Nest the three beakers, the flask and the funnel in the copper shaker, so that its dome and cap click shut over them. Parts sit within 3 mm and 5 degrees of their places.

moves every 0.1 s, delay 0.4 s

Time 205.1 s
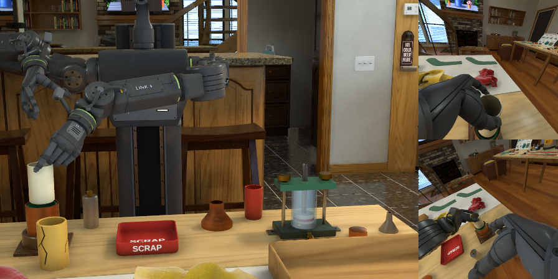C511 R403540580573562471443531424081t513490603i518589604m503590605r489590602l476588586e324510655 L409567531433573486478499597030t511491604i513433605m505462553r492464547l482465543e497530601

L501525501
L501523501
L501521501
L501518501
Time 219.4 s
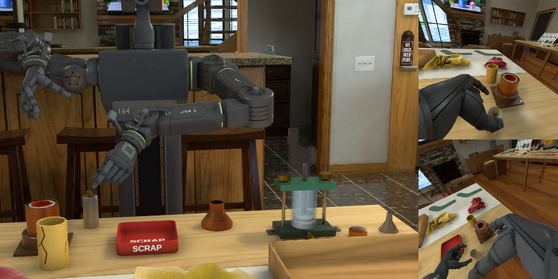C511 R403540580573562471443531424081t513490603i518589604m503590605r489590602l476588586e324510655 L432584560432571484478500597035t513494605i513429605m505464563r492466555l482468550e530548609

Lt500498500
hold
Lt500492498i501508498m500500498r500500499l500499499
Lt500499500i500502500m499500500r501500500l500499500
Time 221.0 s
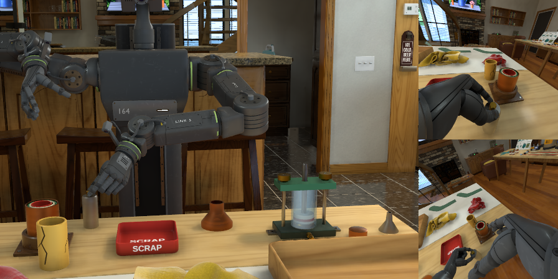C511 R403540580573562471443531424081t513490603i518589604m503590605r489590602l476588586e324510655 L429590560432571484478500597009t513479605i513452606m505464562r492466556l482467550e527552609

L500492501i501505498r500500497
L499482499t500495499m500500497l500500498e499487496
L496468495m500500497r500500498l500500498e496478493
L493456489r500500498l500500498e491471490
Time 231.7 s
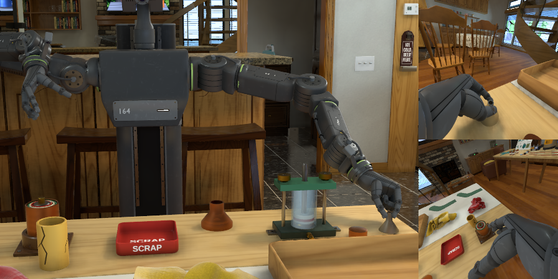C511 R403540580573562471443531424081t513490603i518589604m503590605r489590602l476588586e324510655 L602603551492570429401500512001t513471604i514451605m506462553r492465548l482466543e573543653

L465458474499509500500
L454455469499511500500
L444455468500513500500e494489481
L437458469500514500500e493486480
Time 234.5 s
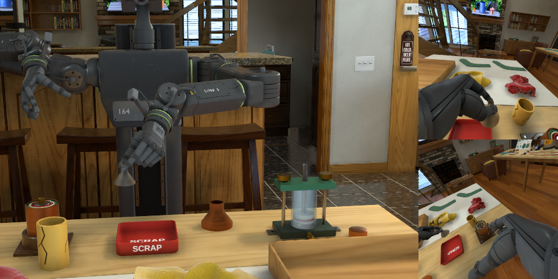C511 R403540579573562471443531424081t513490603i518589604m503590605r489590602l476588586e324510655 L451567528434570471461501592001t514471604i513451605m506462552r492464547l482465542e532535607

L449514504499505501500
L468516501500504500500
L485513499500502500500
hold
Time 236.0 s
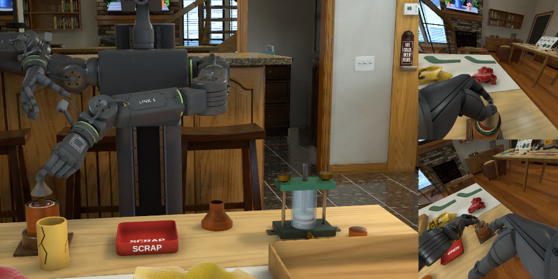C511 R403540580573562471443531424081t513490603i518589604m503590605r489590602l476588586e324510655 L409573532430570484479500598001t513470604i513451605m506462552r492464547l482465542e500538602

L500501500498500500500
L499502500496500500500
L499503499496500500500
L500503499496500500500
L501505500
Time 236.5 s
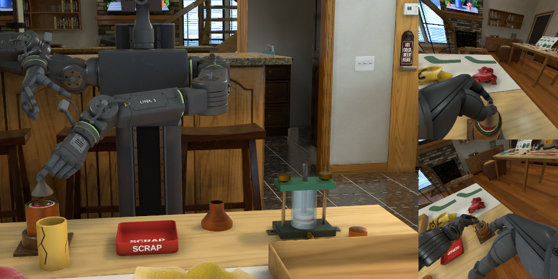C511 R403540580573562471443531424081t513490603i518589604m503590605r489590602l476588586e324510655 L410573532430570484478501598001t513470604i513451605m506462552r492464547l482465542e500539602

L501507501
L501509501
L501510501
hold
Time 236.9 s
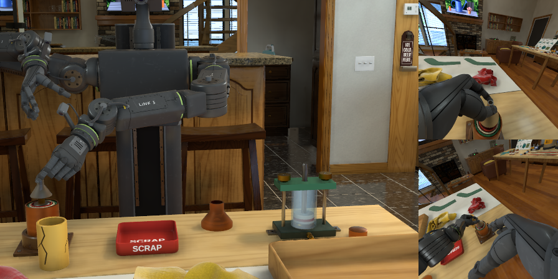C511 R403540580573562471443531424081t513490603i518589604m503590605r489590602l476588586e324510655 L409574531430569482479504598001t513470604i513451605m506462552r492464547l482465542e499540602

hold
hold
hold
L500500501t500491497i501509496
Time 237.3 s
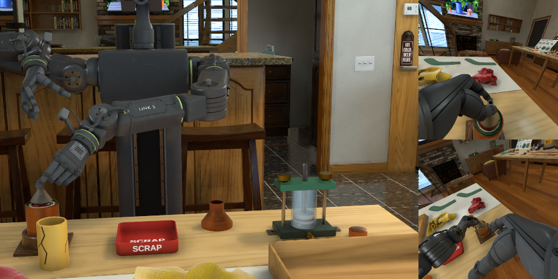C511 R403540580573562471443531424081t513490603i518589604m503590605r489590602l476588586e324510655 L409577531430569481479505598001t513470604i513451605m506462552r492464547l482465542e499542602

L500501501t500497499i500503499
L501501501t500501500i500499500
L501499501t500501500i500499500
L501491501t500502500i500499500
L503482502t500502500i500498500
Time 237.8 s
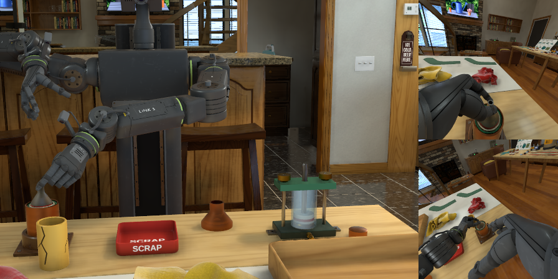C511 R403540580573562471443531424081t513490603i518589604m503590605r489590602l476588586e324510655 L409578531430569481479505598002t513471604i513451605m506462552r492464547l482465542e499543602

L511477505500499500500t500506500i499494500m500500501r500500501l500500501e513487498
L522478509500497500500t500511500i500489500m500500502r500502503l501502502e524486498
L539485514501495500500t500515500i500485500m500501506r500501505l500501503e539491500
L553493518501493500500t500514500i500486500r500501503l501502504e551497504
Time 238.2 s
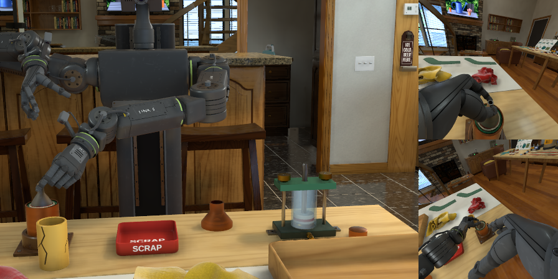C511 R403540580573562471443531424081t513490603i518589604m503590605r489590602l476588586e324510655 L409578531430569481478505598004t513472604i513449605m506462552r492464547l482465542e499543602

L562500521501491500500m499500505r500500502l500501505e558502509
L566505523501489500500m499500505r500500502e558504513
L567509523502488500500e556507517
L567511523502488500500r500500502e553507520
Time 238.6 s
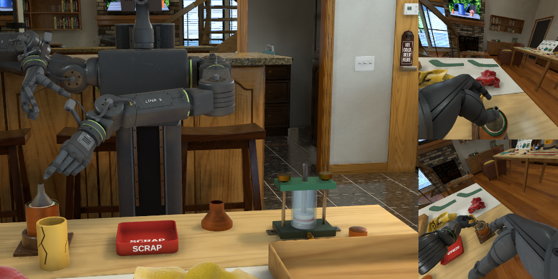C511 R403540580573562471443531423081t513490603i518589604m503590605r489590602l476588586e324510655 L417571534431569478475505597022t513485604i513436605m506463556r492466551l482466545e511539602

L567512523502487499500r500500502l500500501e551507523
L567513523502487499500e549507526
L566515523502487499500r500500502e546506528
L566515523502487500500e545504531
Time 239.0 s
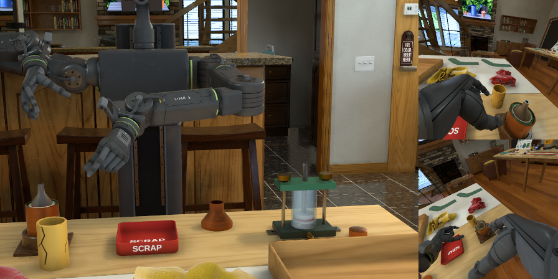C511 R403540580573562471443531423081t513490603i518589604m503590605r489590602l476588586e324510655 L436572540434569472464504593032t513491604i513430605m505463561r492466553l482468549e526540606

L566517523502487500500e543505534
L566517523502487500500e540504536
L565518523502488499500e539504539
L565519523502488499500e536503541
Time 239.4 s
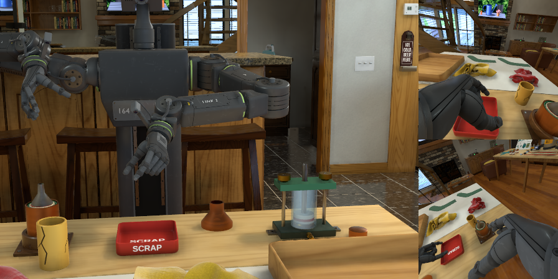C511 R403540580573562471443531423081t513490603i518589604m503590605r489590602l476588586e324510655 L459577547439570463451503587032t513491604i513430605m505463562r492466555l482468550e543542614

L564520522502489499500e533501542
L560520520501490500500e530499542
L549518517501493500500
L536515513501495500500
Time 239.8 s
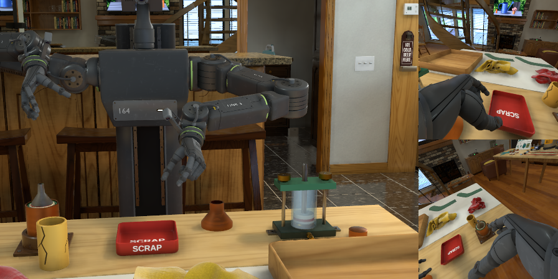C511 R403540580573562471443531423081t513490603i518589604m503590605r489590602l476588586e324510655 L481582554445571456439501579032t513491604i513430605m505463562r492466556l482468550e557543626

L521510508
hold
hold
hold
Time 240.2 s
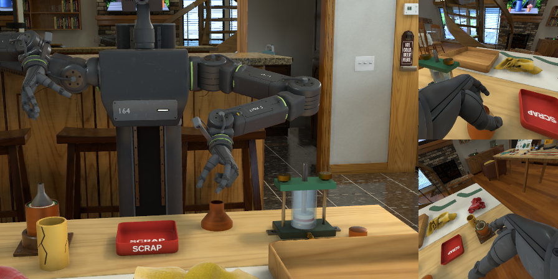C511 R403540580573562471443531423081t513490603i518589604m503590605r489590602l476588586e324510655 L501589561451572451430500571032t513491604i513430605m505463562r492466556l482468550e567544640

hold
hold
hold
L499499501
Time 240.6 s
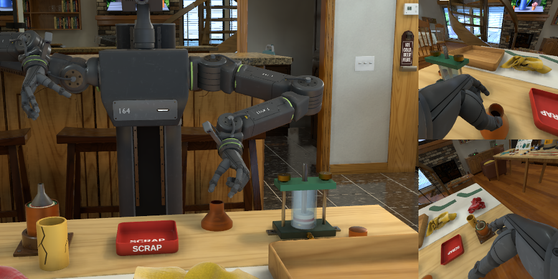C511 R403540580573562471443531424081t513490603i518589604m503590605r489590602l476588586e324510655 L506592563452573451428500570032t513491604i513430605m505463562r492466556l482468550e569544644

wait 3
L497506498
L495513495
L495519495
L496521496
L498519498
L499515500499500499500
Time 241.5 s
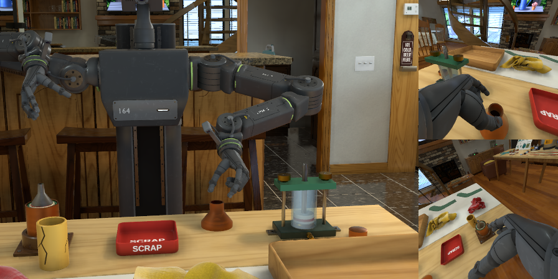C511 R403540580573562471443531424081t513490603i518589604m503590605r489590602l476588586e324510655 L505593563452572451428500570032t513491604i513430605m505463562r492466556l482468550e569545643

L500509501
hold
L501501501500500500500
hold
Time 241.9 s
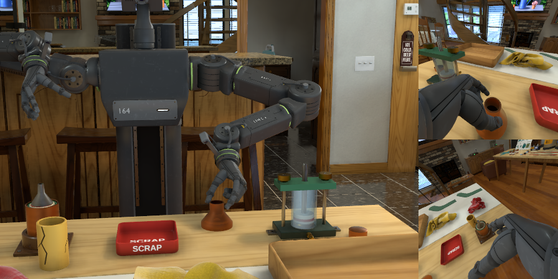C511 R403540580573562471443531424081t513490603i518589604m503590605r489590602l476588586e324510655 L504599561452573451428500570032t513491604i513430605m505463562r492466556l482468550e567548642

L500499501
hold
L499499500t500494500i500506500
L499499499t500488500i500511500
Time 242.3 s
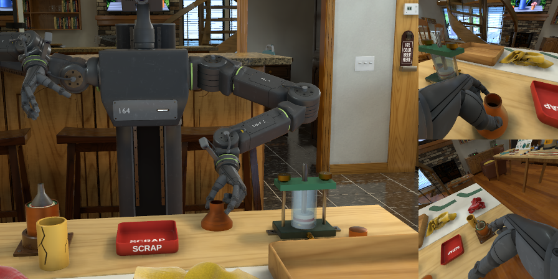C511 R403540580573562471443531424081t513490603i518589604m503590605r489590602l476588586e324510655 L504601561452573450428501570032t513491604i513430605m505463562r492466556l482468550e567549642

Lt500488500i500512500
Lt500489500i500512500
Lt500500499i500502500
Lt500494498i501507498m500500499r500500499l501499499
Lt501488497i502513496m500500497r500500497l501500498
Lt501484497i502515496
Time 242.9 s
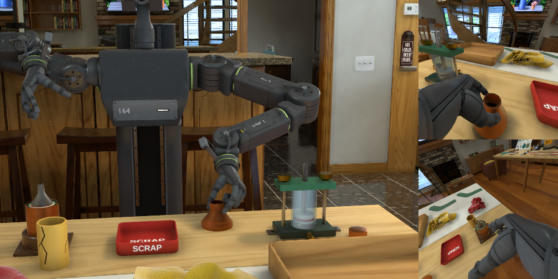C511 R403540580573562471443531424081t513490603i518589604m503590605r489590602l476588586e324510655 L504601561452573450428500570020t513483605i513439605m505463562r492466556l482468550e566549641

L500498501t502483496i502516496m500500497l501500498
L499491501m500500497r500500498l501500498
L498483500500501500500r500500498e501489497
L489473497500502500500m500500497r500500498l500500498
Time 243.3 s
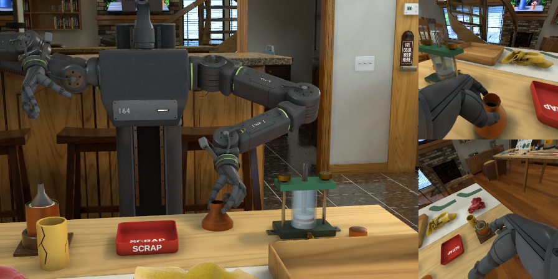C511 R403540580573562471443531424081t513490603i518589604m503590605r489590602l476588586e324510655 L504601561452573450428501570018t513482604i513441605m505463561r492466554l482467549e566549641

L477465493500504500500
L462461489500507500500m501500498r500500498l500500498
L453459486500508500500m501500498r500500498
L447460484500510500500e473489463
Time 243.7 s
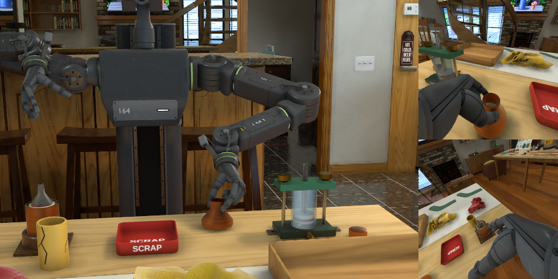C511 R403540580573562471443531424081t513490603i518589604m503590605r489590602l476588586e324510655 L504599560452573451428500570017t513481604i513441605m505463557r492466552l483467547e567548641

L444462483500511500500e470486462
L442465483499511500500m500499499r499499499l500499499e467484462
L441467483499512500500
L440468483500512501500
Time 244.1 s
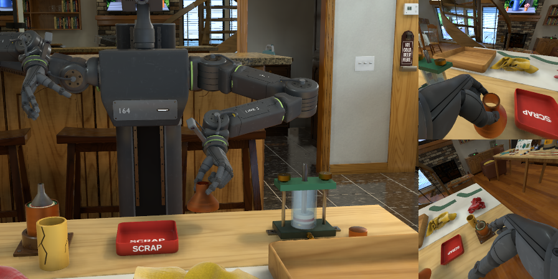C511 R403540580573562471443531424081t513490603i518589604m503590605r489590602l476588586e324510655 L491585556449573454434500575017t513481604i513441605m506463554r492466549l483467545e561543631

L439469482500512501500
L439471481500512501500r500499499l500499499e456486470
L438473481499513500500e455484473
L438474481499513500500e451485475
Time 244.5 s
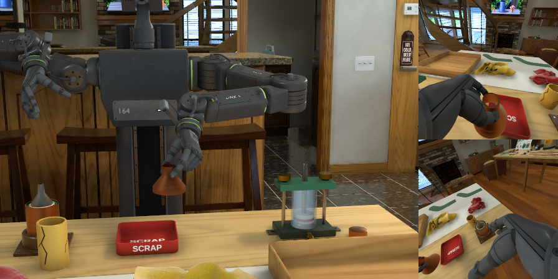C511 R403540580573562471443531424081t513490603i518589604m503590605r489590602l476588586e324510655 L471574550443573462444501583017t513481604i513441605m506462553r491466548l482466544e549538618

L437477481499512500500e449486478
L437480481499511501500
L436484481499511501500
L436490481499510501500
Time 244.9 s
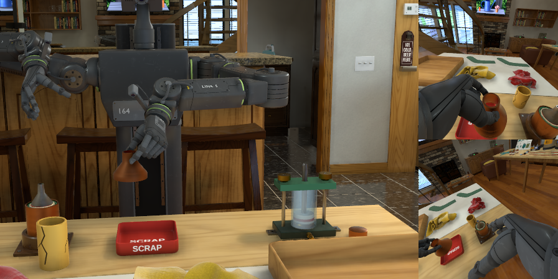C511 R403540579573562471443531424081t513490603i518589604m503590605r489590602l476588586e324510655 L453566544439573469455500589017t513481604i513441605m506462553r492465548l482465543e538535610

L438498481499509500500e437499492
L449510484499507500500e445504496
L463521488499505501500
L480529494500503501500
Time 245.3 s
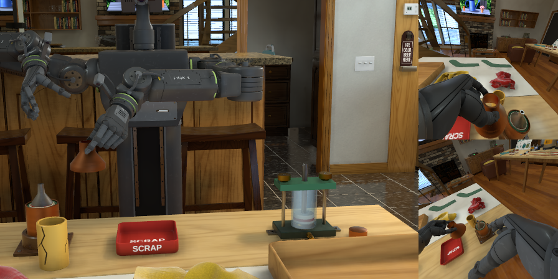C511 R403540579573562471443531424081t513490603i518589604m503590605r489590602l476588586e324510655 L431559537435573478468500595017t513481604i513441605m506462553r492465547l482465543e520531603

L492533498
L499532499
L501528500
L501519501
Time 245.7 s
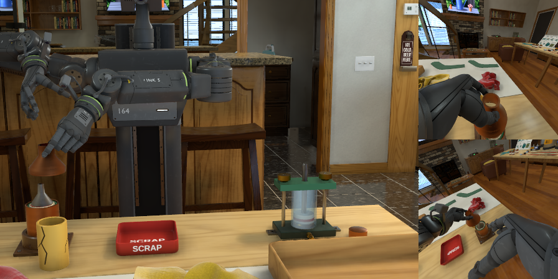C511 R403540580573562471443531424081t513490603i518589604m503590605r489590602l476588586e324510655 L411562531433573485478500598017t513481604i513441605m506462553r492465547l482465543e499533601

hold
hold
hold
hold
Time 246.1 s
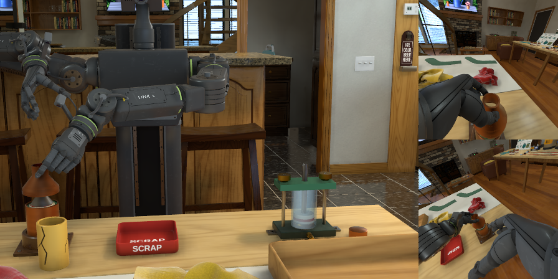C511 R403540580573562471443531424081t513490603i518589604m503590605r489590602l476588586e324510655 L410572531433573485479500598017t513481604i513441605m506462553r492465547l482465543e498538602

hold
hold
L502498501
hold
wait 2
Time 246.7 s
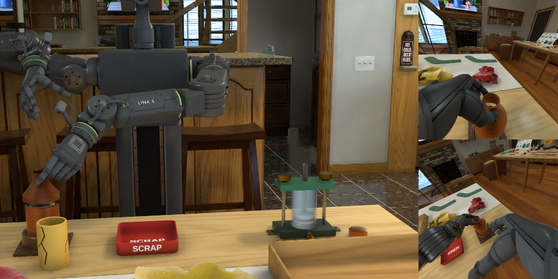C511 R403540580573562471443531424081t513490603i518589604m503590605r489590602l476588586e324510655 L410574531433573485479500598017t513481604i513441605m506462553r492465547l482465543e498539602

L501502502499500499500
L500504503499500498500
L500507503499500498500
L500508502
L501509501e496503500
L501509501e496503500
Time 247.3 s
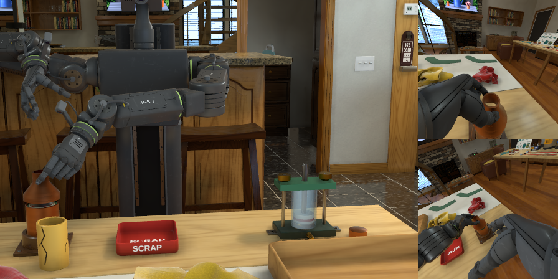C511 R403540580573562471443531424081t513490603i518589604m503590605r489590602l476588586e324510655 L410574531433573485479500598017t513481604i513441605m506462553r492465547l482465543e498539602

Le498500500
hold
hold
hold
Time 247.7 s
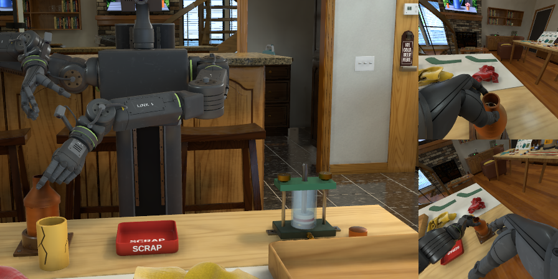C511 R403540580573562471443531424081t513490603i518589604m503590605r489590602l476588586e324510655 L410577531434574484479502598017t513481604i513441605m506462553r492465547l482465543e497541602

L501500501t503481495i502520494r500499500
L501501501t504472491i504528489
L501503501t504471490i505529488
L501504501t503469489i505530488
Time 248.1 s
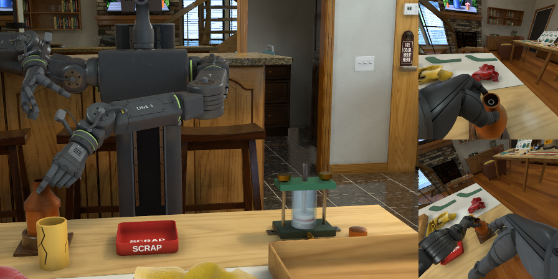C511 R403540580573562471443531424081t513490603i518589604m503590605r489590602l476588586e324510655 L410579531434574484479502598017t513481604i513441605m506462553r492465547l482465543e497541602

L502506501i506530487
L501508501
L501510501
L501512501
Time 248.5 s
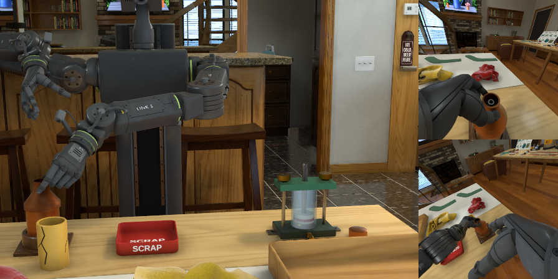C511 R403540580573562471443531424081t513490603i518589604m503590605r489590602l476588586e324510655 L409579531434574484479502598016t514481604i512442605m506462553r492464547l482465543e497541602

L501514501
L501515501
L501515501
hold
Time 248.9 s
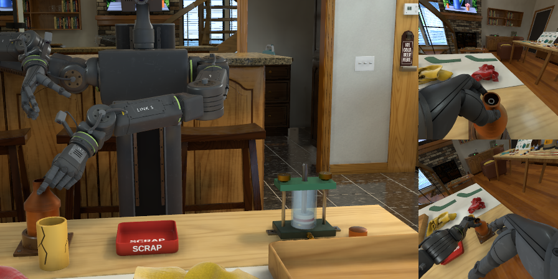C511 R403540580573562471443531423081t513490603i518589604m503590605r489590602l476588586e324510655 L410580531434573484479502598016t516480604i512442605m506462553r492464547l482465543e497542602

L500514501
hold
hold
L500510501
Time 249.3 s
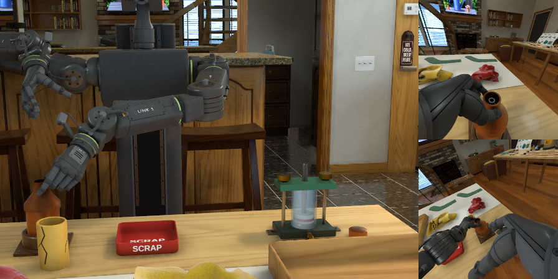C511 R403540580573562471443531423081t513490603i518589604m503590605r489590602l476588586e324510655 L410580531434573483479504598016t518480604i513442605m506462553r492464547l482465543e497543602

L500506501
L500502501
L500498501
L501495502
L501493502
L502493502
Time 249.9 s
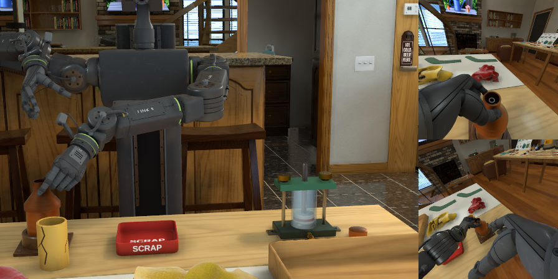C511 R403540580573562471443531423081t513490603i518589604m503590605r489590602l476588586e324510655 L410580531434573483479504598016t518480604i513442605m506462553r492464547l482465543e497543602

hold
L501495502
hold
Lt504469488i505529488r500500499
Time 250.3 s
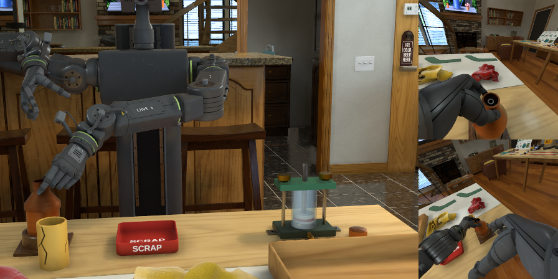C511 R403540579573562471443531424081t513490603i518589604m503590605r489590602l476588586e324510655 L409580531434574484479502598016t515480605i512442605m506462553r492464547l482465543e497542602

hold
L501499501t502484496i502516496
L502502501t500501500i499500500r500500501
L502503502i499499500
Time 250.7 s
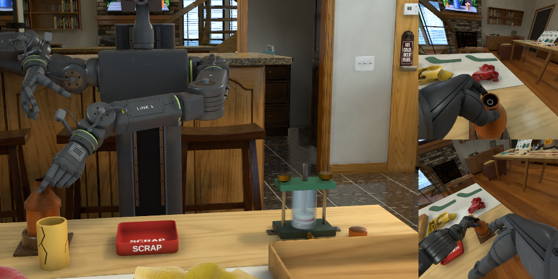C511 R403540579573562471443531424081t513490603i518589604m503590605r489590602l476588586e324510655 L410579531434574484479502598016t514480604i512442605m506462553r492464547l482465543e497541602

Lt500502500i500499500
Lt500501500i500499500
Lt500502500i500499500
L501495501t500509499i500493499m500501503r500501502l500501501
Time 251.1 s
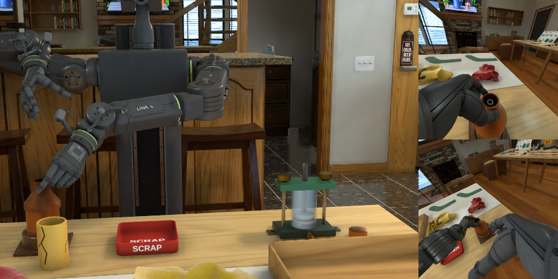C511 R403540579573562471443531424081t513490603i518589604m503590605r489590602l476588586e324510655 L409579531434574484479502598018t513482605i512440605m506462553r492464547l482465543e497542602

L500485501t499512499i500485499m500500505r500502503l500501504
L503477501t499510500i500487500r500501502e503485498
L509475501500499500500i500495500m499500505r500502503
L523477501500498500500m499501504r500502503l500501504
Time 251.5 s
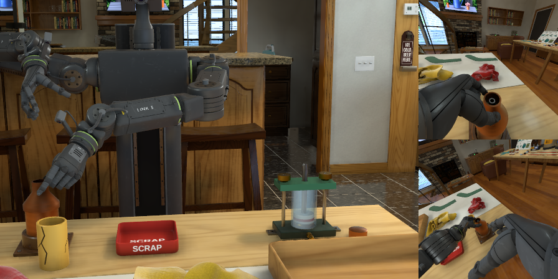C511 R403540580573562471443531424081t513490603i518589604m503590605r489590602l476588586e324510655 L410580531434574484479502598021t514484605i512438606m506462553r492464548l482465543e497542602

L540481501500497500500m500501504
L558486500499496500500t500499500r500500502l501501502e552494503
L571492500499495501500m500500501l501500501e561495507
L579497499500493501500
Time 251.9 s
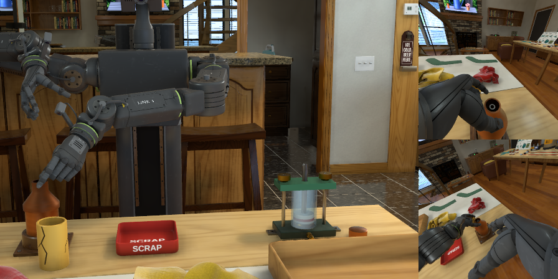C511 R403540580573562471443531424081t513490603i518589604m503590605r489590602l476588586e324510655 L411573531434574484478502598039t513495604i512425605m505462559r492466551l482466546e500537601

L582500498500493501500r500499501l500500501
L583502497500492500500e560501521
L583503495500492500500e556500524
L583504494500492501500r500500501e551499525
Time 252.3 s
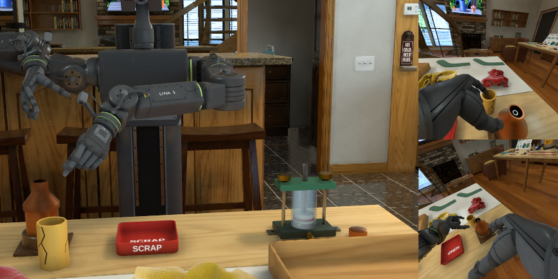C511 R403540580573562471443531423081t513490603i518589604m503590605r489590602l476588586e324510655 L427569531435573481474503597037t513495605i512427605m505463562r492467554l482467549e514536602

L582503493500491501500e545501526
L582502492500491501500e541500527
L582501491500491501500e536498526
L582502491500491501500e532497525
